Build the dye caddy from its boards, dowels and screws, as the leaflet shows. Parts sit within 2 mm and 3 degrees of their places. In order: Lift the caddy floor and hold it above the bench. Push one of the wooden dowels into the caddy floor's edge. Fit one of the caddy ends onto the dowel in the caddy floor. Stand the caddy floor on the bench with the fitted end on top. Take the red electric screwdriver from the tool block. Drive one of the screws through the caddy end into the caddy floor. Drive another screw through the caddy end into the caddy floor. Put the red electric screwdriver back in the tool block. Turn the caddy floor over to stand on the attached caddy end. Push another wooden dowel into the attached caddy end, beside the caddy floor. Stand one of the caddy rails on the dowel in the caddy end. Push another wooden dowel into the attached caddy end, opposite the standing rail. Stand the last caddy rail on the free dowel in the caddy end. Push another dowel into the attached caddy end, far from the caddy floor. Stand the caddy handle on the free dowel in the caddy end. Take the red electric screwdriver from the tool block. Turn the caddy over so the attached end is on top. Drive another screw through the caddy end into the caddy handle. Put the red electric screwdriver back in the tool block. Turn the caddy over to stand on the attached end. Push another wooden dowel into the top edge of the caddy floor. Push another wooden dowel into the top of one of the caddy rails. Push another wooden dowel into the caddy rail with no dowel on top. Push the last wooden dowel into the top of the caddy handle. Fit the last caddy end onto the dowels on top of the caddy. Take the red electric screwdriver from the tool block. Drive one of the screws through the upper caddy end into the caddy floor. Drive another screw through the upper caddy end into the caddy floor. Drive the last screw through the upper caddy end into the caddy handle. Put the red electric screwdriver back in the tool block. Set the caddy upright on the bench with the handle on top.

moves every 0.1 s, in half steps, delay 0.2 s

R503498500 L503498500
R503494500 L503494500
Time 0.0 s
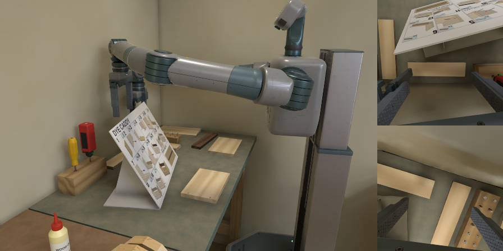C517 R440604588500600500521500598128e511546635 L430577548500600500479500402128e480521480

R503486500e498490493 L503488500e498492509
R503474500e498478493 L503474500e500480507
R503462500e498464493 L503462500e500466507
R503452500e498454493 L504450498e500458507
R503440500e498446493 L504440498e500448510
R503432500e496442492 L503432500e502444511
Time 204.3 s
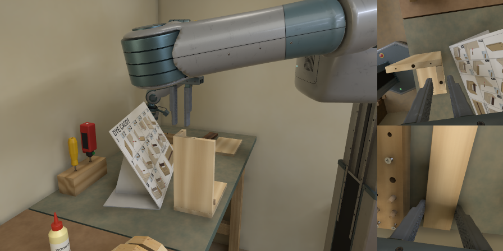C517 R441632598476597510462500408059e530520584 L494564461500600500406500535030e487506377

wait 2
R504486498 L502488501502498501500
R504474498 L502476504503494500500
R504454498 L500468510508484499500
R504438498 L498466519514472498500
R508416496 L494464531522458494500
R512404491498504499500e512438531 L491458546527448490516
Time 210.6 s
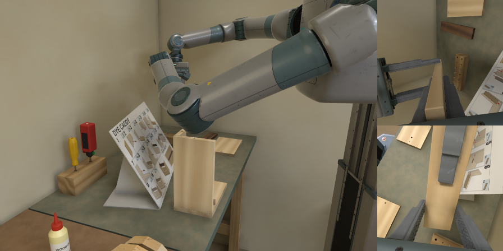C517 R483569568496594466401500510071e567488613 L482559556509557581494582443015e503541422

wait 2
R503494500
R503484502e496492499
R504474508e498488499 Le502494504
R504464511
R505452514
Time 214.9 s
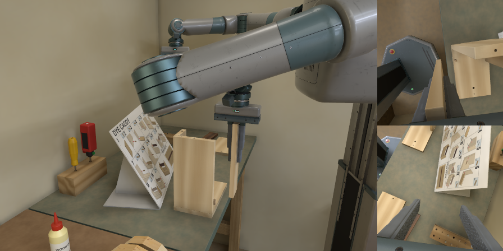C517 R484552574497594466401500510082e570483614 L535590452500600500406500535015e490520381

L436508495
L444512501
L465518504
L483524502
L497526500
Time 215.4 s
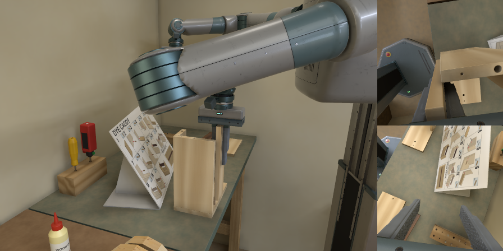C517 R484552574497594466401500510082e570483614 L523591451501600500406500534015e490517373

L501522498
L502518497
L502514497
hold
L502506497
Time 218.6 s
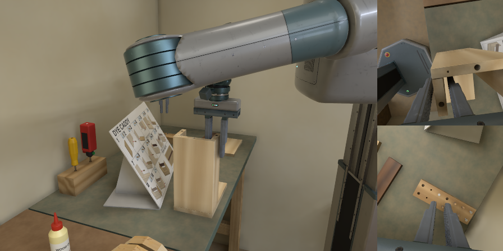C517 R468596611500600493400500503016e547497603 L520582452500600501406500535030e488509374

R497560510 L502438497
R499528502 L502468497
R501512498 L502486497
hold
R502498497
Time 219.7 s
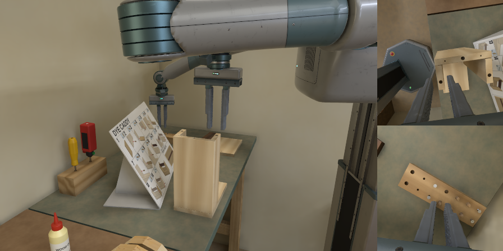C517 R466616617500600500400500501016e539509596 L520563452500600500406500535030e486496374

R502526497
R504520498
R504512498
hold
hold
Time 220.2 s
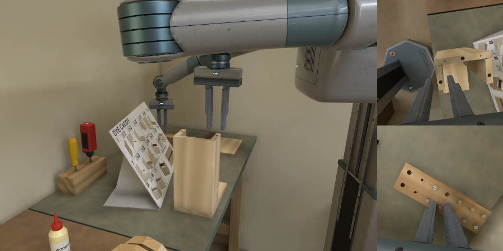C517 R466622617500600500400500501016e538514594 L520563452500600500406500535030e486496374

hold
R502496497500500500483
hold
hold
hold
hold
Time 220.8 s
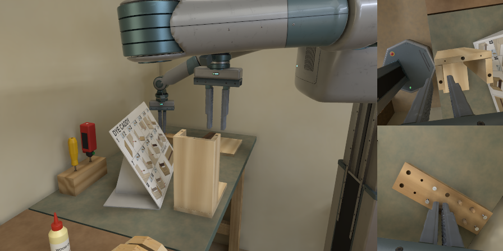C517 R466623617500600500400500501006e537515593 L520563452500600500406500535030e486496374

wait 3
R504482498
R504466498
R504440498e510460517
R505424494e509450522
R510422477
R519434454500498500500
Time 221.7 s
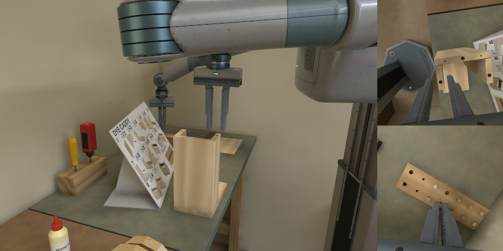C517 R466617617500600500400500501006e539511596 L520563452500600500406500535030e486496374

R533454420500496500500
R545468389500494500500
R555480366498494499500
R561484356498494499500e525478516
R561488351498494499500e510484507
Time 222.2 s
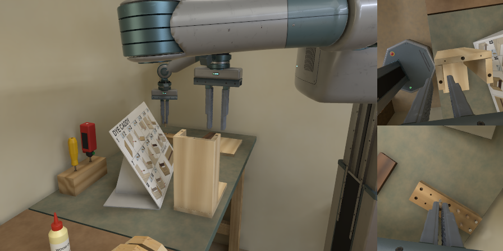C517 R471606603499600501400499499006e547500603 L520563452500600500406500535030e486496374

R562492347498494499500e502490501
R562496347e489498494
R564498348498496499500e477500488
R563500350498496499500
R563498350498494499500
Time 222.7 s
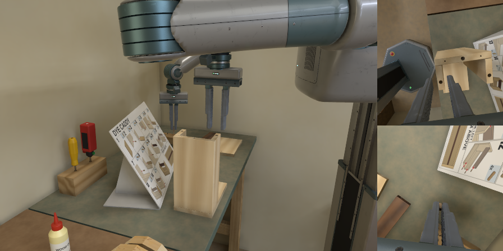C517 R484604571499600501400499495006e552496606 L520563452500600500406500535030e486496374

R563500350498494499500
R563502350498494499500
R563504350e430522450
R560504350498496499500
R560506350498494499500
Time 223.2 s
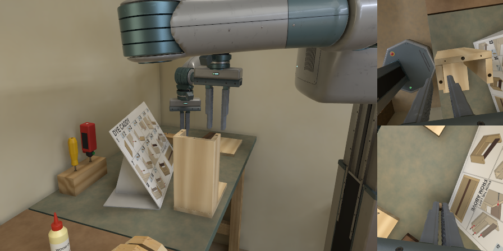C517 R498604538499600500400499491006e543498601 L520563452500600500406500535030e486496375

R561510351500494500500
R561512351500494500500
R559514354500494500500e415552397
R554518368498494499500e425548396
R545524389498494499500e442548407
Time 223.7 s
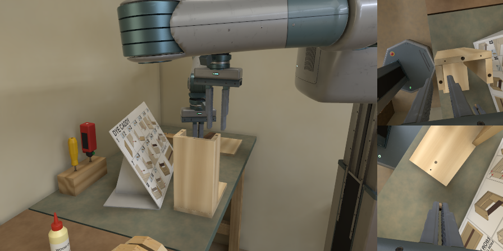C517 R510607506500600500401500487006e525507585 L520563452500600500406500535030e486496375

R534528425
R521526456
R510518480
hold
hold
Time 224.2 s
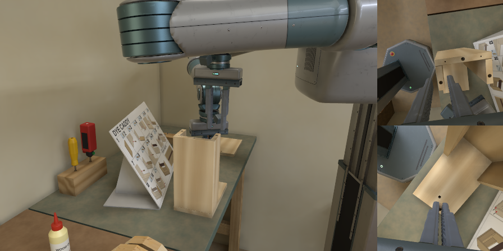C517 R518612486500600500401500484006e514517567 L520563451500600500406500535030e486496375

hold
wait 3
R502498501
hold
hold
R503500500
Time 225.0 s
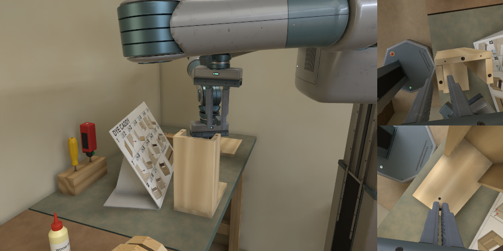C517 R518613486500600500401500484006e514518566 L520563452500600500406500535030e486496375

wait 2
R503512500502500501500
R503526500
R504536498
R504538498502498501500
R503536500
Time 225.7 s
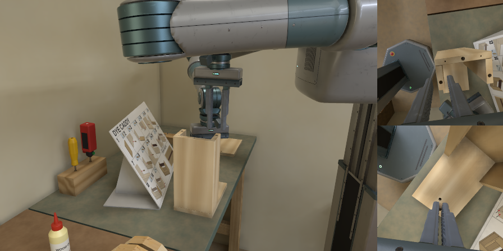C517 R518616486500600500401500484006e514519566 L520563452500600500406500535030e486496375

R503534500
R502528501
R503522500
R503518500
R501514498
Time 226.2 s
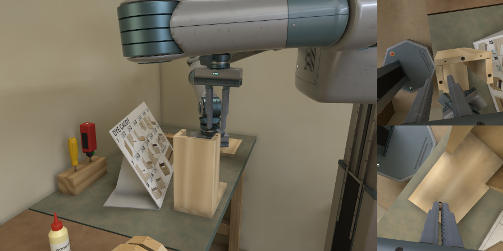C517 R519624486500600501401500483006e515524564 L520563452500600500406500535030e486496375

R501510498
hold
hold
hold
R503514500
R503522500
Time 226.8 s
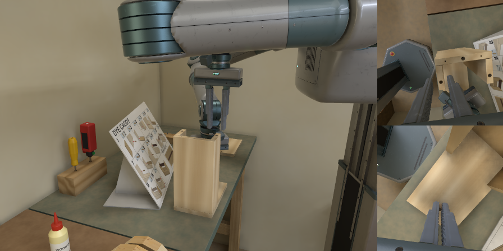C517 R518626486500600501401500483006e516526564 L520563452500600500406500535030e486496375

R503522500
hold
hold
hold
R503506500
R503500500500500500511
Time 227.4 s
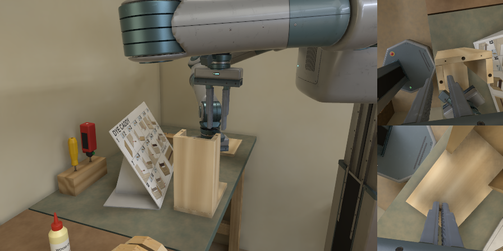C517 R518627486499600501401500483006e516527564 L521563452500600500406500535030e486496375

R503498500
hold
hold
R503494500
R501484498
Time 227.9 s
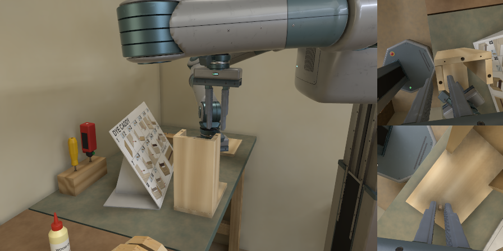C517 R518627486500600501401500483017e516527564 L520563452500600500406500535030e486496375

R501468498
R501446498e486462505
R502430501500502500500
R500420507
R501424518500506500500
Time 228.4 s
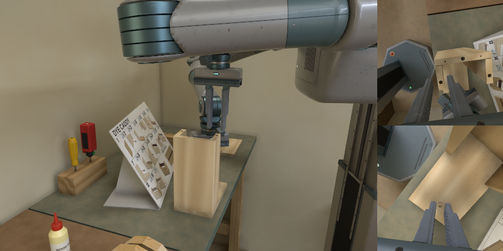C517 R518621486499600501401499483017e515524564 L520563452500600500406500535030e486496375

R500440547500512500500
R499458582501520498540
R494476618500526500540
R492486641500526500540
R492494654500526500522e612456621
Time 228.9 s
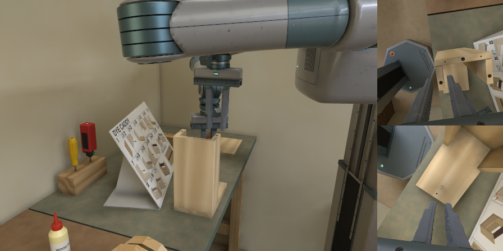C517 R518607496500600501400500492035e517514573 L520563451500600500406500535030e486496375

R493498657500524500500e617454610
R491502656500524500500e620458597
R491504656500524500500e621466583
R491506656500524500500e616468569
R494508655502522501500
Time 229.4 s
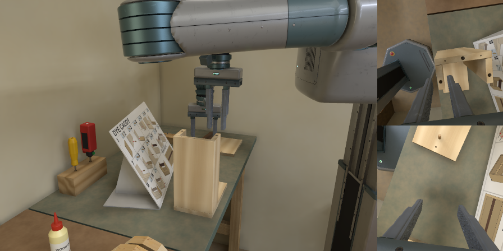C517 R516607530500600500401500511072e542504599 L520563452500600500406500535030e486496375

R492510654502522501500
R492512654502524501500
R489516654500526500500
R492520651500526500500
R492526634502526501500
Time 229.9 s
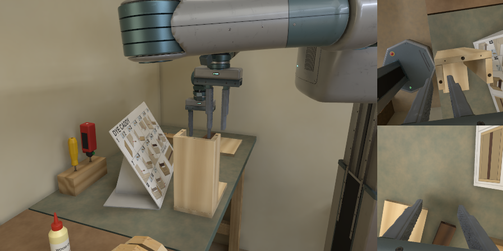C517 R514609564500600500404500528072e567499612 L520563452500600500406500535030e486496374

R495530611502524501500
R496530575502518501500e500502500
R498528543502512501500
hold
R500506503
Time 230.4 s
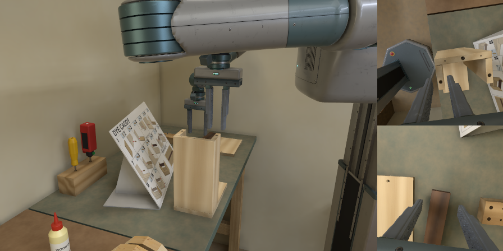C517 R512616590500600499411500545072e577498615 L520563452500600500406500535030e486496374

hold
hold
R505512496
R506528495
R508548493
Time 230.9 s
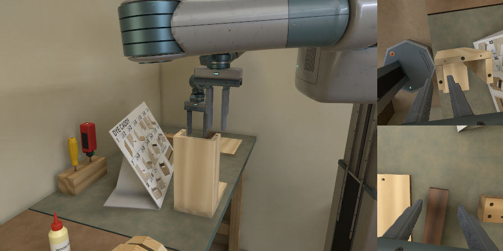C517 R512618591500600500411500546072e576498615 L520563452500600500406500535030e486496374

R506556492
R506554492
R504544495
R502534497
R502526497
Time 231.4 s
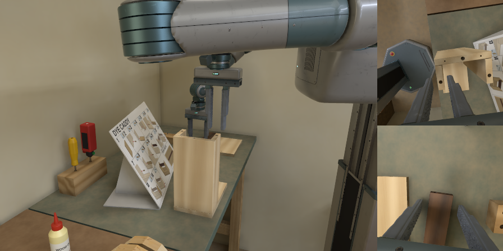C517 R513628590500600500411500546072e572502613 L520563452500600500406500535030e486496374

R501514498
hold
hold
hold
R502498497501500498460
R502498497501500498460
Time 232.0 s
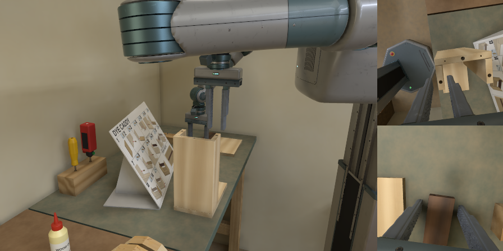C517 R513633590500600500411500546072e569505612 L520563452500600500406500535030e486496374

R501498498500500500460
R501498498500500500490
R501498498500500500490
R501498498500500500490
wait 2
R502488497
R502476497
R501456498
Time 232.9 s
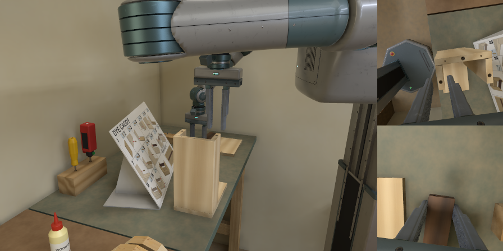C517 R513633590500600500411500546049e569505612 L520563452500600500406500535030e486496374

R501442498
R502424497
R500416493500504500500
R500426490497510498500
R499442484492520494500e503482502
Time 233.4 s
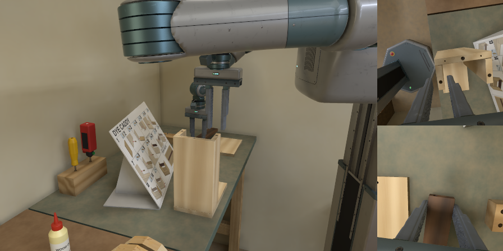C517 R513624590500600500411500546049e574501614 L520563452500600500406500535030e486496374

R498452473487534490500e493484500
R493452462484548488500
R490450450482556484500
R488448439480562480500
R487448430480564477500
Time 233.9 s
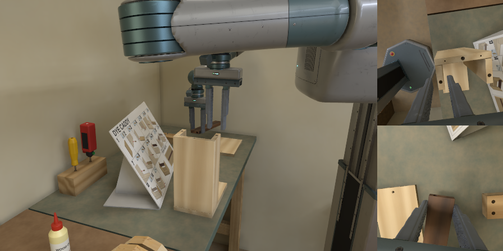C517 R512611586504600493422507562049e577497615 L520563452500600500406500535030e486496374

R485450426481564476500
R484452425483562472500
R482454421483562470500e451496486
R481454418484560468500
R481454416484560465500
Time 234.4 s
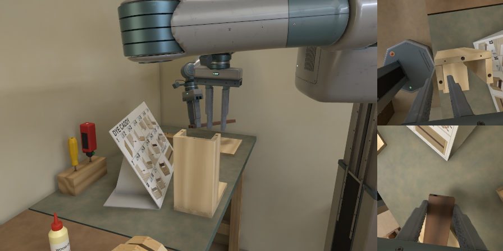C517 R509601572512596474462528588049e572496614 L520563452500600500406500535030e486496374

R481452416486558462500
R481452416487558460500
R481454416488556459500
R481454418490556457500e447498478
R483454420490554453500
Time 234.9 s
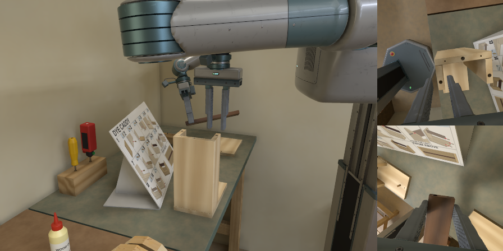C517 R504591554521587456515542590049e562495611 L520563452500600500406500535030e486496374

R483452422492552451500 L502496497
R484456425491550448500 L503486500
R484458431491548448500 L502472501502504501500
R487466438492544447500 L499456512508510503500
R489474444494542448500 L496442522512518507500
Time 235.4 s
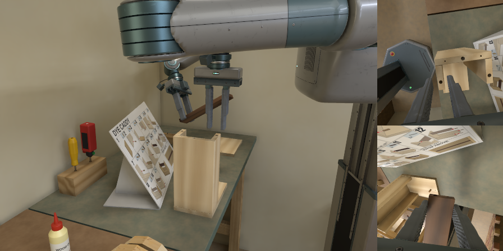C517 R499581537528575440563533571049e553495606 L520563452500600500406500535030e486495374

R492486454496534455500 L493428540519530512500
R495496466496528462500e472514481 L488418559525538516516
R498506479498518473500e473510482 L484414578529544522500
R498512486499512482500e481512486 L481414588531546526500
Re486510489 L479416594530548527500
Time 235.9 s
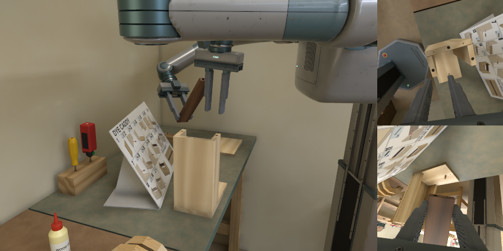C517 R497577526534560428588507547049e545498602 L519550458495599511413490549045e485487375

L478416596528548529500
R502498497 L481416593529546532500
L482418584528542533500
L488436566523538532500
L491458548518530526500
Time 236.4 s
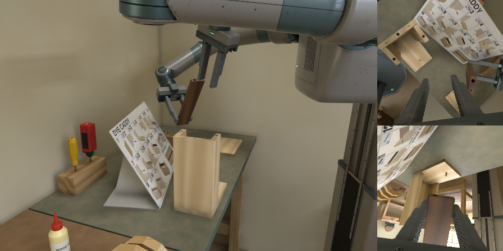C517 R496579524535557426591500542049e543499601 L514532479484592536440462570046e485479381

L496482529513520520500
L498498516509512512500
L501504506505506506500
L502502501
hold
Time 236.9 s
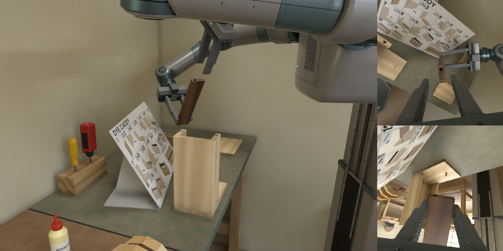C517 R496579524534557426591500542049e543499601 L511523490477583551465444575046e485478383

hold
L498510506
L495526516
L488552533500498503500
L482570547
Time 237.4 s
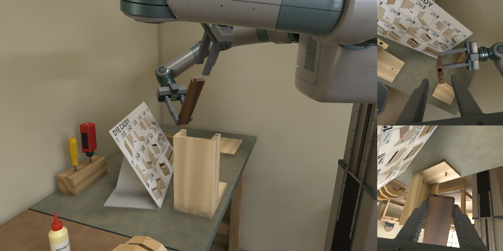C517 R496579524534557426591500542049e543499601 L511525491476582552466443575046e485479383

L476584555
L475586556
L475586554
L477584550
L478574543
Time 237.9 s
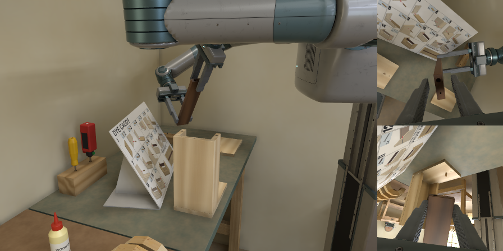C517 R496579524534557426591500542049e543499601 L506541502475582552466443574046e484491392

L482562537
L487546528
L492536521
L492526517
L493520512
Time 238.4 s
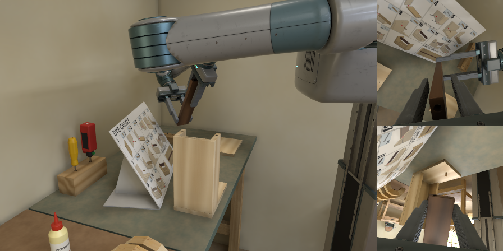C517 R496579524534557426591500542049e543499601 L502556512475582552466442574046e485502398

L497512508
hold
hold
L504498498
L504498498500500500460
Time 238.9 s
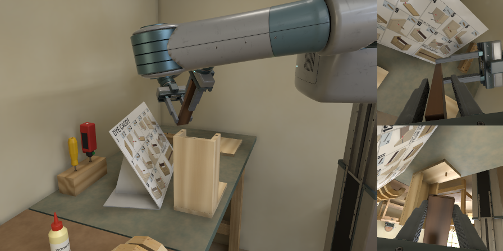C517 R496579524534557426591500542049e543499601 L500560514475582552466442574046e486506400

L504498498500500500460
L502498497500500500466
hold
hold
hold
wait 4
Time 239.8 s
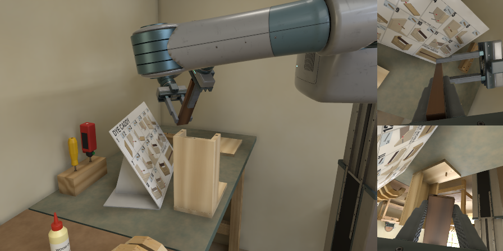C517 R496579524534557426591500542049e543499601 L500560514475582552466443575015e486505401

L501496498
hold
hold
R504498498500500500522
hold
hold
R502498497
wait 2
R499496502
R497490508
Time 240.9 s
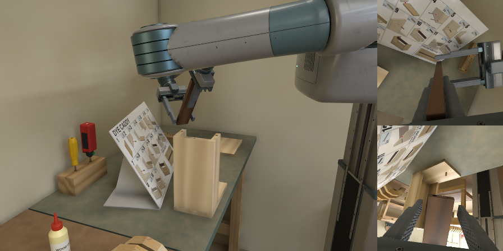C517 R496579524534557425591500542071e543499601 L500560514475582552466442574015e486506401

R492482517
R490478523
R486470535
R480460547
R479456552
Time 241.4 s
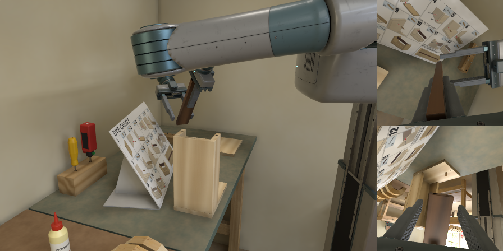C517 R494576527534557425591500542071e543498601 L500560514475582552466442574015e486506401

R480462543
R490474527
L502496497
hold
R502496497
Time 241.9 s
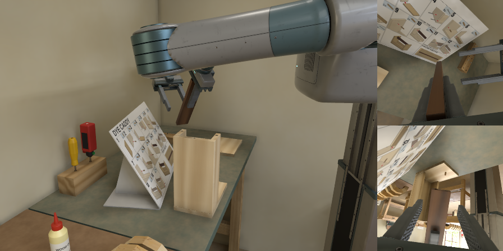C517 R490569537534557425591500542071e544496602 L500560514475582552466442574015e486506401

hold
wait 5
B499498505
B497493518
B494486536
B492480552
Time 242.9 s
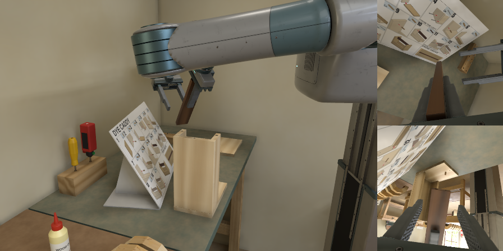C517 R489569536535557426590500543071e544495602 L500560514475582552465442574015e486505400

R504498498 B490476561
B490475563
B491478558
B493483546
B495489528
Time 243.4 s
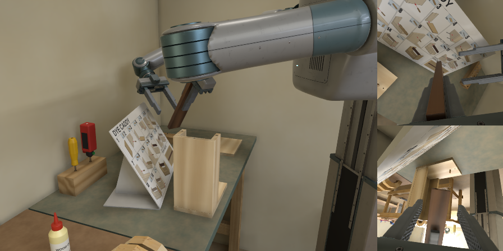C517 R480569521549557434580500560071e522496597 L494560501465582546451442566015e502505388

hold
hold
hold
hold
hold
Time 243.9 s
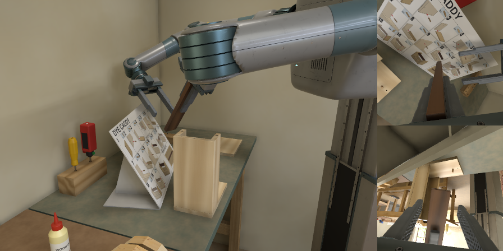C517 R477569515553557438576500565071e511495592 L493560496462582543447442562015e510505383

hold
L506498499498498496500
L508502496496494492500
L514516495492486481500
L521534496488480473500
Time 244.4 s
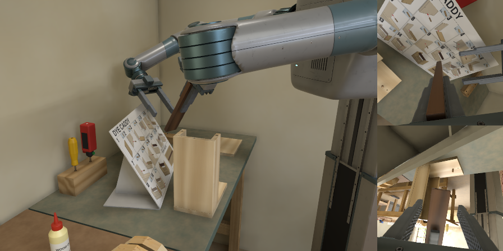C517 R477569515553557438576500565071e511495592 L493560496463582542446443562015e510505383

L528550496482474467500
L536560495479470464500
L541564496476466462500
L544566495475466464500
L542566494474466465500
